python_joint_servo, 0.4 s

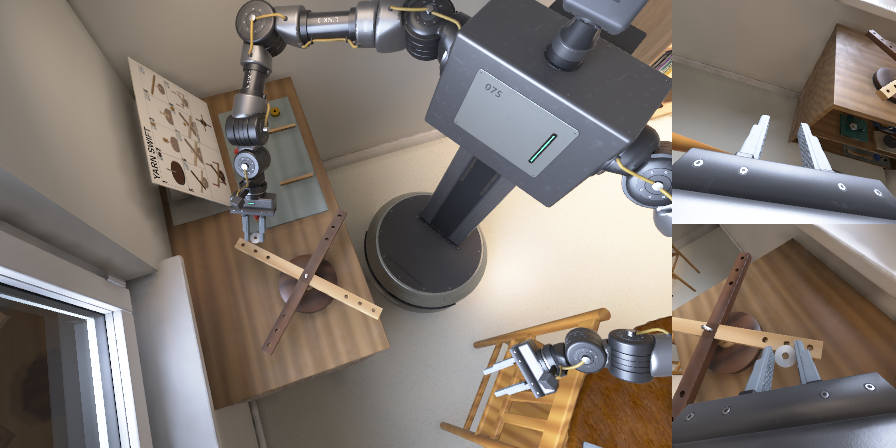R joints 70 62 -97 98 -24 -8 -101, 590 -341 138, 53 41 -74, 61 -79 0, 29. L joints 30 76 -66 126 -10 -31 -105, 466 341 151, 68 -31 -67, -42 -91 0, 41. Torso joints 794. Base. Camera 729 47 1142, -29 -23 -93, -67 75 2
right.servo_j([1.226, 1.076, -1.701, 1.717, -0.421, -0.131, -1.758])
right.gripper.move(0.029)
left.servo_j([0.521, 1.319, -1.158, 2.196, -0.181, -0.540, -1.831])
left.gripper.move(0.041)
torso.move(0.794)
base.move(0.000, 0.000, 0.000)

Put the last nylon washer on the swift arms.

right.servo_j([1.170, 0.925, -1.672, 1.909, -0.443, -0.534, -1.533])
right.gripper.move(0.000)
left.servo_j([0.521, 1.319, -1.158, 2.196, -0.181, -0.539, -1.831])
